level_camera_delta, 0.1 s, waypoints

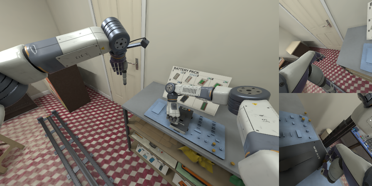R 224 520 401, 0 100 -1, -3 -1 -100, 2, tips 18 34 106, 19 58 108, 7 43 71, -10 40 63, -21 39 57. L -83 218 446, 0 100 0, 23 0 -97, 96, tips 15 12 123, 21 -106 124, 4 -106 125, -13 -107 122, -28 -104 102. Base. Camera 559, 0 58 81, 100 0 0

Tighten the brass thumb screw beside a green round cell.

R500500501500508500498t501506498i501494497m500500498r500500498l501500498 L500500500 B500500500
